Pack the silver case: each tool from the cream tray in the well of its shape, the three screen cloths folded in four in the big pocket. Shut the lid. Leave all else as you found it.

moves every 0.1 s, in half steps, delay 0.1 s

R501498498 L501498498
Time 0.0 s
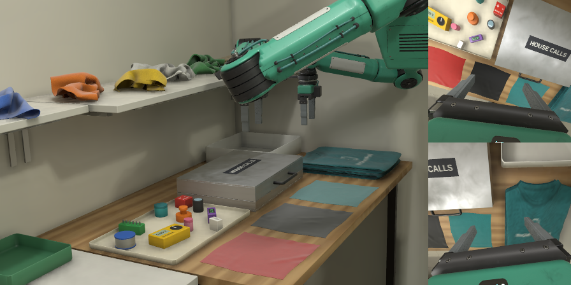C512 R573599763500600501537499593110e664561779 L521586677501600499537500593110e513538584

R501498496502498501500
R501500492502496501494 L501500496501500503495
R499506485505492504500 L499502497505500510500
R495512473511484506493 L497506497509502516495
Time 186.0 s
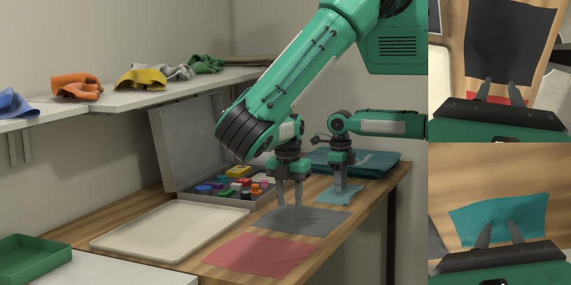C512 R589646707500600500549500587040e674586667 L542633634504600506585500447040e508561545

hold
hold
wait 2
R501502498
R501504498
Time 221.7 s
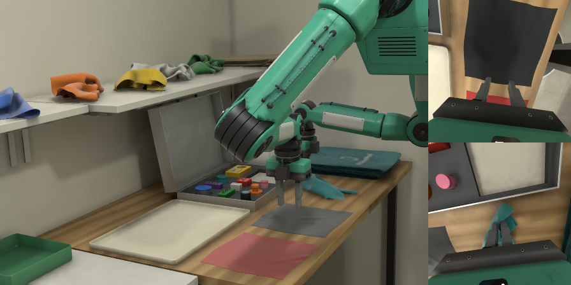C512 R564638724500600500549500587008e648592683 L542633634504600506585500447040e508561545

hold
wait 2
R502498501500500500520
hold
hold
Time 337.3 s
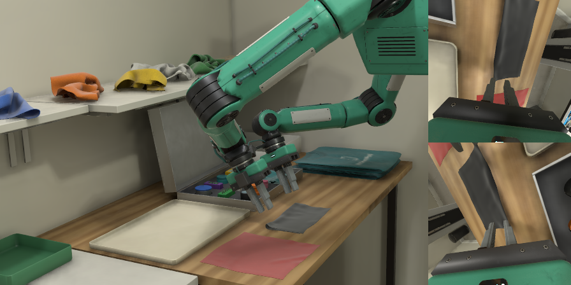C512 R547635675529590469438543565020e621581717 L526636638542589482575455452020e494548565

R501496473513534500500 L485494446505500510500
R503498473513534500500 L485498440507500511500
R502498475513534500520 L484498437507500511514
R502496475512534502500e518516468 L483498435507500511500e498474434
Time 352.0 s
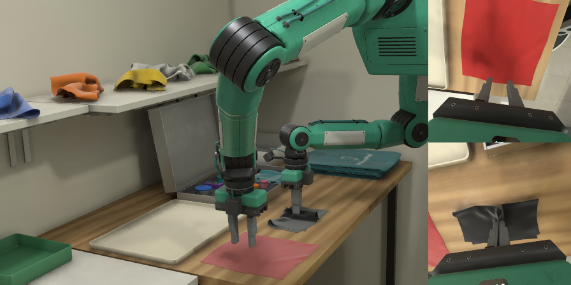C512 R548645655500600500549500587002e637592683 L508634574504600506585499447034e508520500

R502514501
hold
R503502499
hold
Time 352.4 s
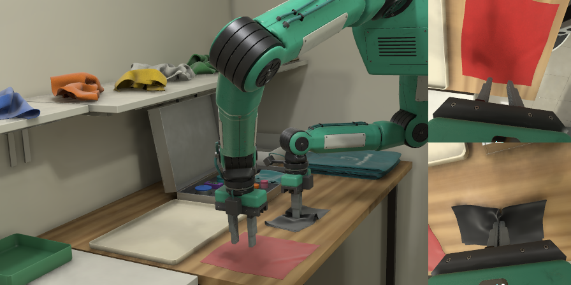C512 R547647655500600500549500587002e637592683 L508634574504600506585499447034e508520500

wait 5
R502502501
R502502501500500500511
hold
hold
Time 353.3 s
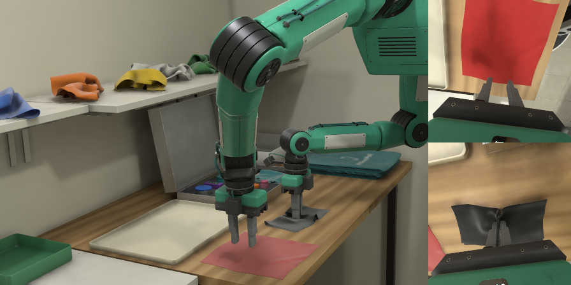C512 R548647655500600500549500587013e637592682 L508634574504600506585499447034e508520500

R504500501
R504500501500500500508
hold
R502500501500500500509
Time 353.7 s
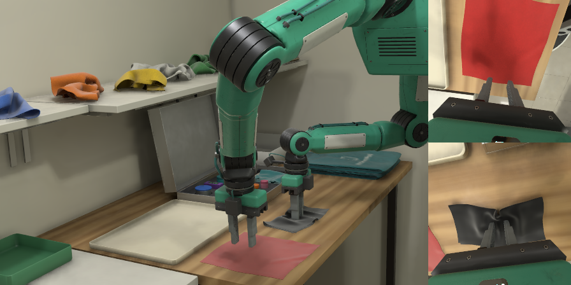C512 R548647655500600500549500587021e637592682 L508634574504600506585499447034e508520500

hold
R502500501500500500507
R502502501
hold
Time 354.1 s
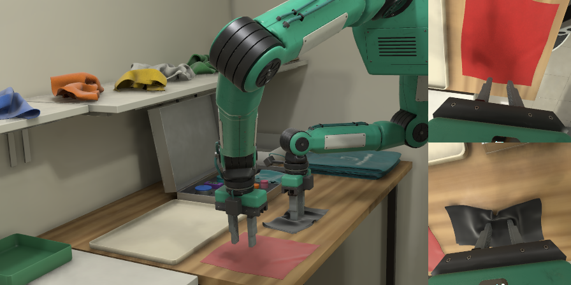C512 R548647655500600500549500587036e637592682 L508634574504600506585499447034e508520500

hold
R502500501
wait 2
R502498501
hold
R502496501502500501500
R501492498502500501524
R501488498
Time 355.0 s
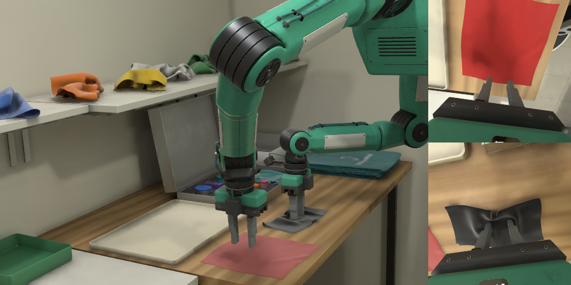C512 R548647655500600501549499587038e637592682 L508634574504600506585499447034e508520500

R500486500
R502488501
R502490501
R502492501
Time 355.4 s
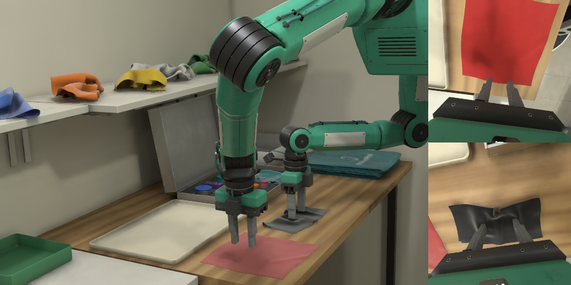C512 R547645655500600501549499587060e637592682 L508634574504600506585499447034e508520500

hold
hold
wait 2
R503500499
R503504497499504502500
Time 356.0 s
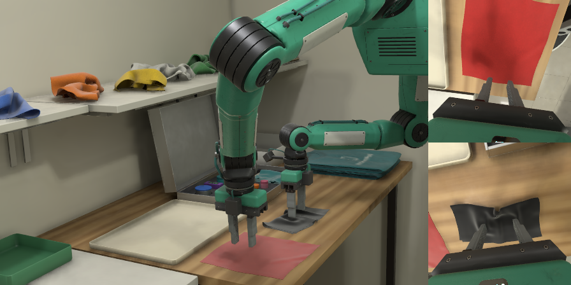C512 R547644655500600501549499587060e637592682 L508634574504600506585499447034e508520500

R504508495500510500500
R506510496500510500500
R506510496500510500500
R503506497
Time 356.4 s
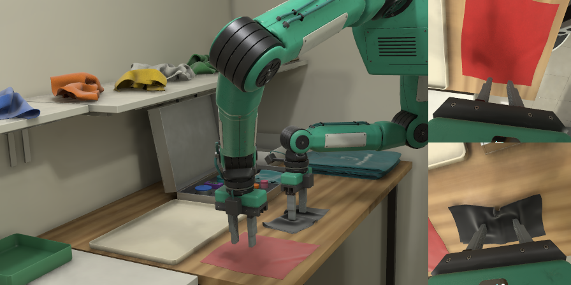C512 R548646654500600500554500584060e637592680 L508634574504600506585499447034e508520500

R501502496
hold
hold
R502498501
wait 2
R502502501
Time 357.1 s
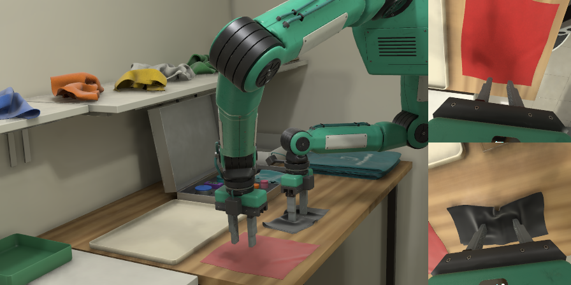C512 R548647653500600500556500583060e638592679 L508634574504600506585499447034e508520500

R502504501500502500500
R502506501
R502506501
R504506501500500500497
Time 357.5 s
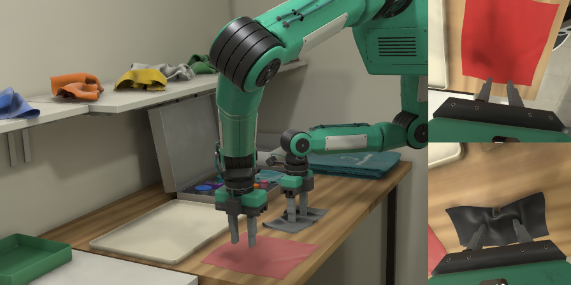C512 R548647653500600500557500582061e637592679 L508634574504600506585499447034e508520500

R504508501498500499494
hold
R504506501
hold
hold
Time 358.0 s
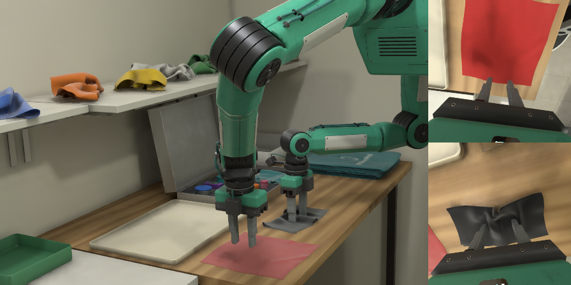C512 R548647653500600500557500582055e637592679 L508634574504600506585499447034e508520500

hold
hold
R504504501
hold
R504506499
hold
hold
hold
hold
R504504501
hold
R504506501
hold
hold
hold
hold
hold
hold
R504504499
hold
R504506501
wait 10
R504504501
hold
R504506501
hold
hold
hold
hold
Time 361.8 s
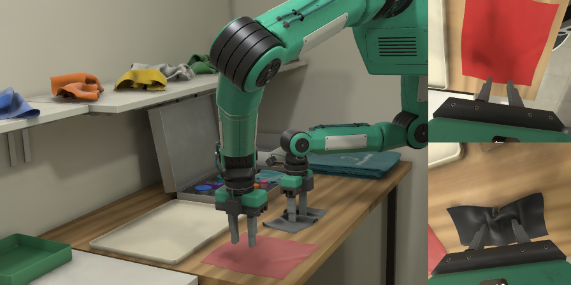C512 R548647653500600500557500582055e637592679 L508634574504600506585499447034e508520500

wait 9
R504504501499500502494
hold
R504506499
hold
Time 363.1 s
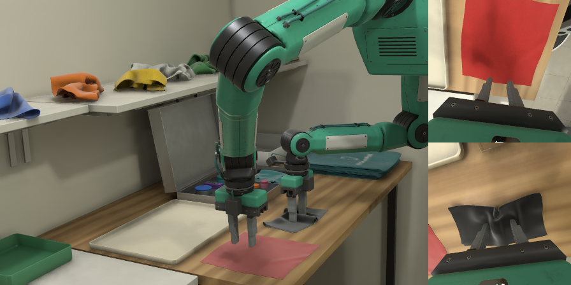C512 R548647653500600500557500582049e638592679 L508634574504600506585499447034e508520500

hold
hold
R504506499498500499494
hold
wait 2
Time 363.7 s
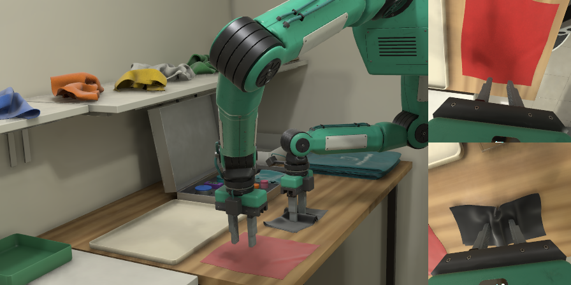C512 R548647653500600500557500582043e638592679 L508634574504600506585499447034e508520500

hold
hold
R504506501500500500494
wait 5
R504506499498500499494
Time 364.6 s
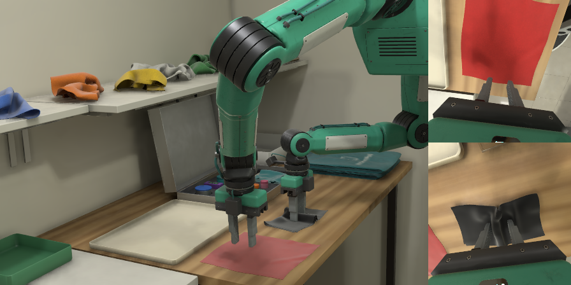C512 R548647653500600500557500582037e638592679 L508634574504600506585499447034e508520500

hold
hold
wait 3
R504506501500500500494
hold
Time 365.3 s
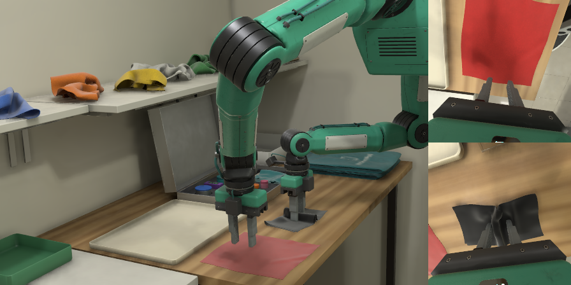C512 R548647653500600500557500582028e638592679 L508634574504600506585499447034e508520500

hold
hold
R504506499
hold
R504506499498500499494
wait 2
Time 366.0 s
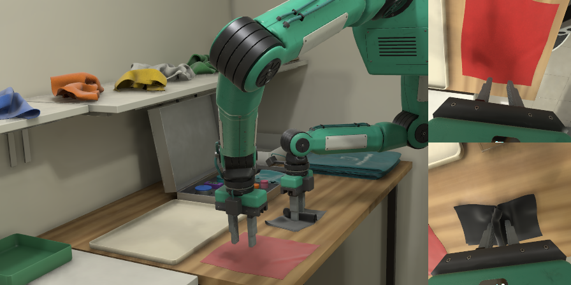C512 R548647653500600500557500582020e638592679 L508634574504600506585499447034e508520500

hold
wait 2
R504506501500500500494
hold
hold
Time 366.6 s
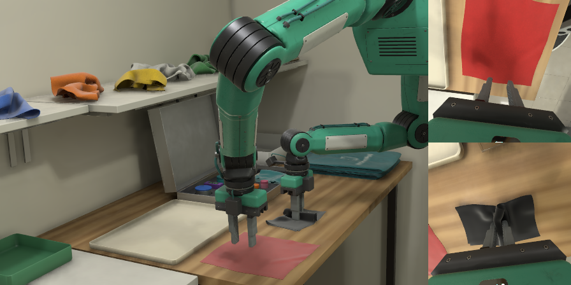C512 R548647653500600500557500582014e638592679 L508634574504600506585499447034e508520500

hold
R504506501500500500493
R504506501500500500493
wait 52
R502500501500500500512
R504502501
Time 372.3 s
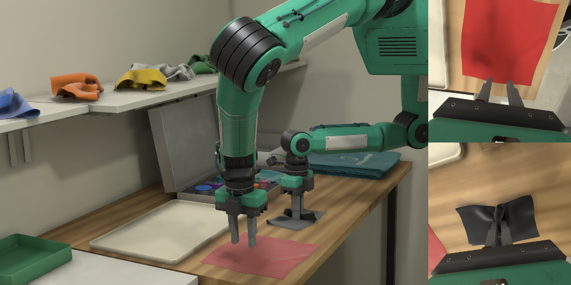C512 R548647653500600500557500582008e638592679 L508634574504600506585499447034e508520500

R504500501
R506496502
R505496504
R506496506
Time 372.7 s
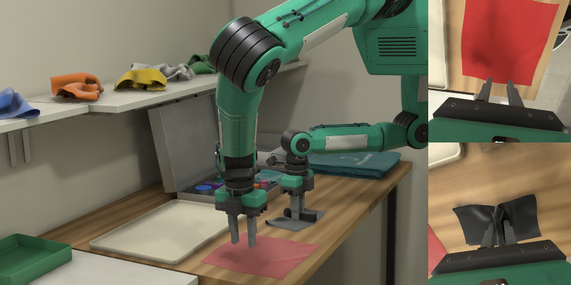C512 R548647653500600500557500582020e638592679 L508634574504600506585499447034e508520500

R507500505
R504502501
R502502501
hold
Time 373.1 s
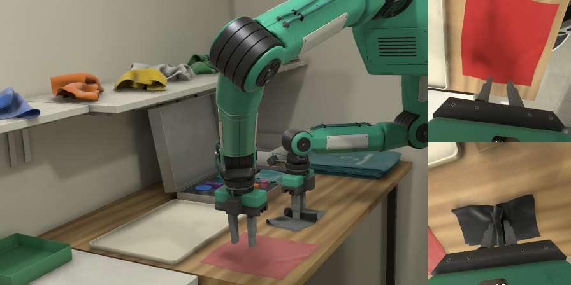C512 R548647654500600500557500582020e639592680 L508634574504600506585499447034e508520500

hold
R502500501
R502502501
R502504501
R502506501
R502506501498500499493
R502504501
hold
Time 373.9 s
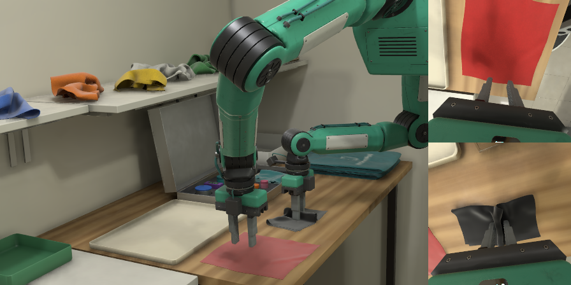C512 R548647654500600500557500582014e638592679 L508634574504600506585499447034e508520500

hold
R504506501500500500493
R504504501500500500493
hold
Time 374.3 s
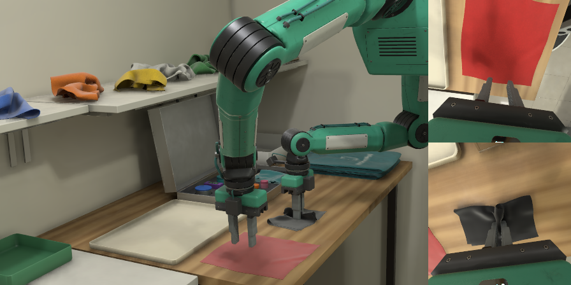C512 R548647654500600500557500582008e638592679 L508634574504600506585499447034e508520500

hold
R504506501
hold
hold
hold
R504504501
hold
hold
R504506501
hold
hold
hold
R504504501
hold
hold
R504506501
hold
hold
hold
R504504501
hold
hold
R504506501
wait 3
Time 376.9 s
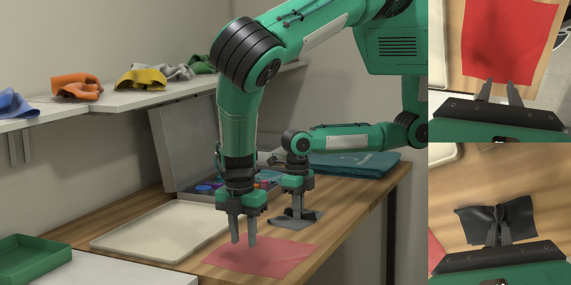C512 R548647654500600500557500582008e638592679 L508634574504600506585499447034e508520500

R504504501
hold
hold
R504506501
hold
hold
hold
R504504501
hold
hold
R504506501
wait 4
R504504501
hold
hold
R504506501
hold
hold
hold
R504504501
hold
hold
R502500501500500500524
R504502501
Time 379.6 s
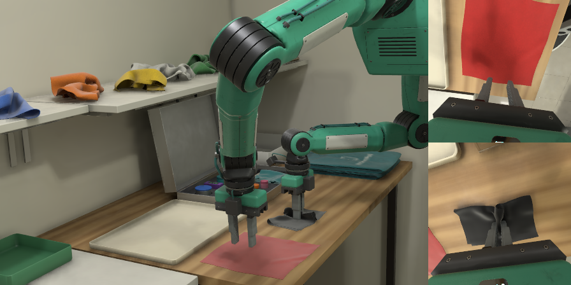C512 R548647654500600500557500582008e638592679 L508634574504600506585499447034e508520500

hold
hold
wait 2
R504496499
R504490499
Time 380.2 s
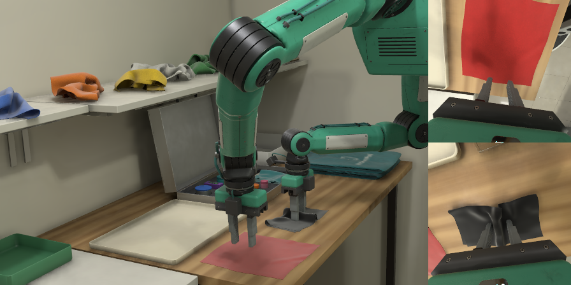C512 R548647654500600500557500582032e638592679 L508634574504600506585499447034e508520500

R502486501
hold
R502496501
hold
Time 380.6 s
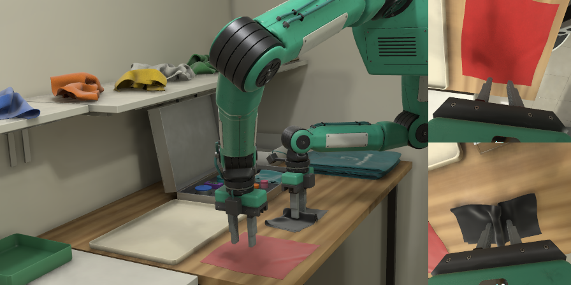C512 R549646654500600500557500582032e639592679 L508634574504600506585499447034e508520500

hold
R502498501
hold
R503498503
R505498504
R507502505
R505506504
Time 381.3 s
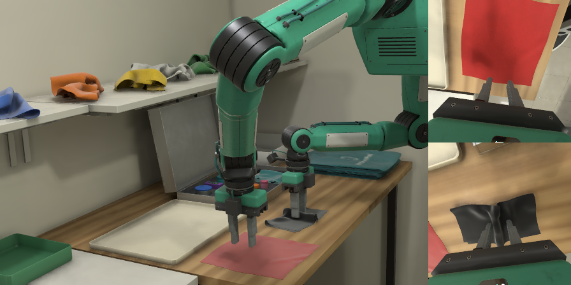C512 R549645654500600500557500582032e639592680 L508634574504600506585499447034e508520500

R503508503
hold
hold
hold
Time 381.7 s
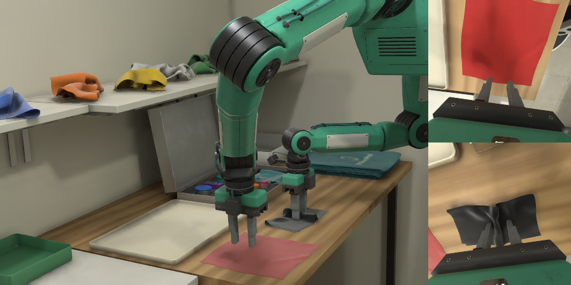C512 R549647655500600500557500582032e639592680 L508634574504600506585499447034e508520500

R502500501
R502502501
R502504501
R503506499
R503506499500498500490
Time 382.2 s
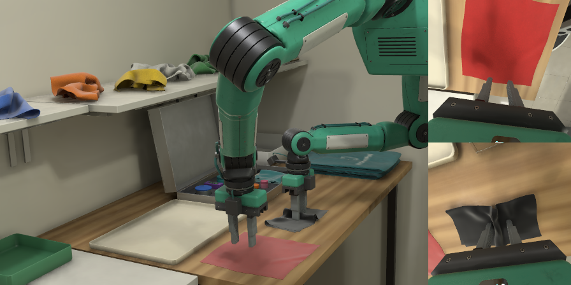C512 R549647655500600500557500582032e639592680 L508634574504600506585499447034e508520500

hold
hold
hold
R504504501500500500490
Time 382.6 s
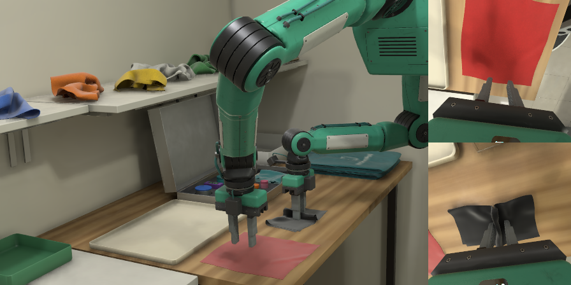C512 R549647655500600500556500583022e639592680 L508634574504600506585499447034e508520500

R504504501500500500490
hold
hold
R504504501500500500494
R504506501500500500494
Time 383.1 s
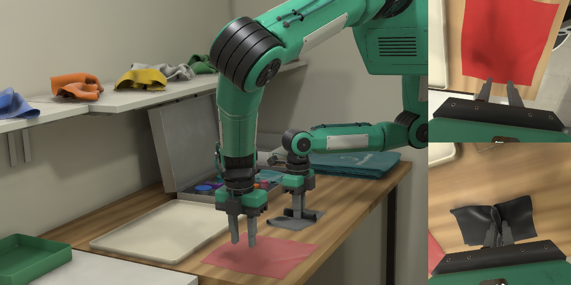C512 R549647655500600500556500583005e639592680 L508634574504600506585499447034e508520500

hold
R504504501
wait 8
R504506501
hold
R504504501
hold
hold
hold
hold
hold
hold
R504506501
hold
R504504501
hold
hold
hold
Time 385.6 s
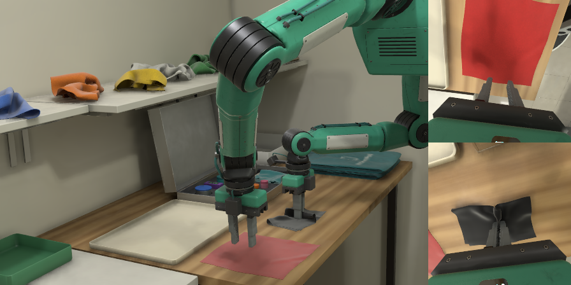C512 R549647655500600500556500583004e639592680 L508634574504600506585499447034e508520500

hold
hold
hold
R504506501
hold
R504504501
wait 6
R504506501
hold
R504504501
hold
hold
hold
hold
hold
R504506501
hold
R504504501
hold
hold
hold
hold
R502498501
hold
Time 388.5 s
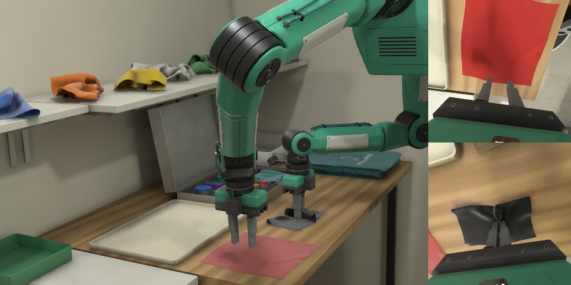C512 R549647655500600500556500583004e639592680 L508634574504600506585499447034e508520500

R502500501500500500495
hold
hold
R502500501500500500505
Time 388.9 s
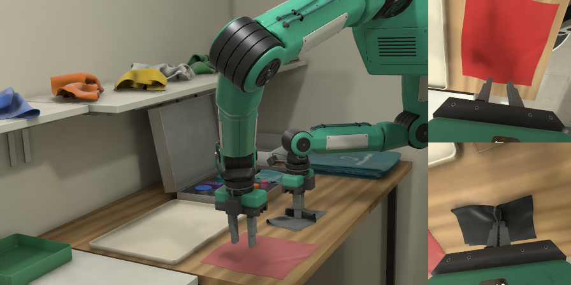C512 R549647655500600500556500583003e639592680 L508634574504600506585499447034e508520500

hold
R502500501499500502495
hold
R504500501500500500500
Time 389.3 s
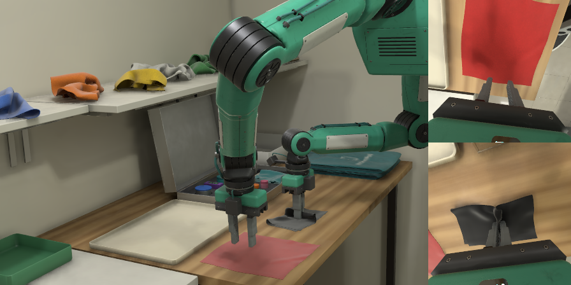C512 R549647655500600500556500583004e639592680 L508634574504600506585499447034e508520500

hold
hold
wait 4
R504498501498502499500
R504490501
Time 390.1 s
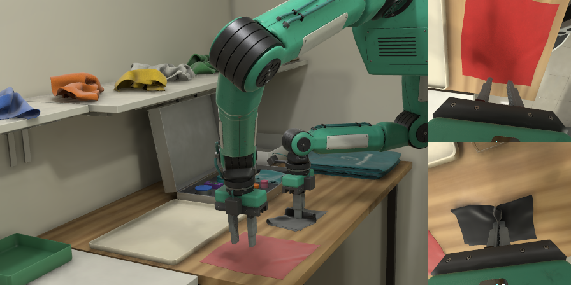C512 R549647655500600500556500583003e639592680 L508634574504600506585499447034e508520500

R502480501
R502472501
R502468501
R502470501
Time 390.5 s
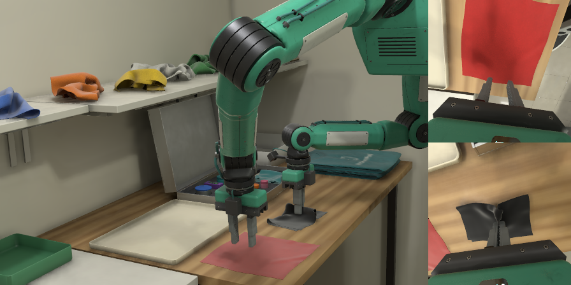C512 R549643655500600499557500582003e639592680 L508634574504600506585499447034e508520500

R502474501
R502482501
R502490501
R502494501
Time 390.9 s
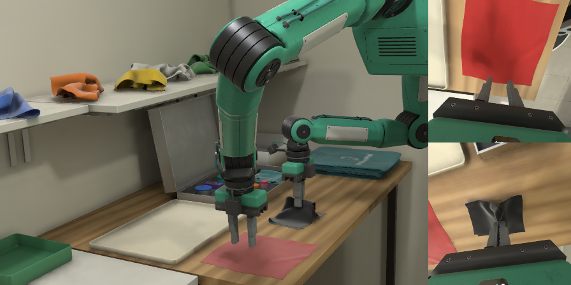C512 R549638655500600499557500582003e639592680 L508634574504600506585499447034e508520500

hold
hold
R503500499
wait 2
R502496501
R502492501
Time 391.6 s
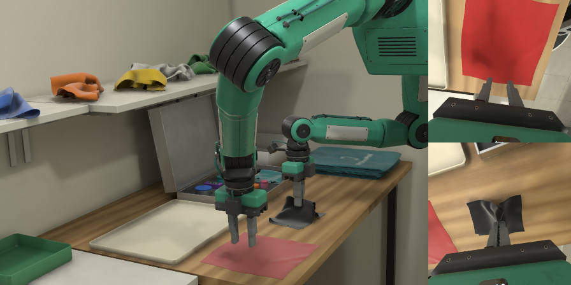C512 R549638655500600500557500582003e639592680 L508634574504600506585499447034e508520500

R502480501
R502470501
R502464501
R502460501
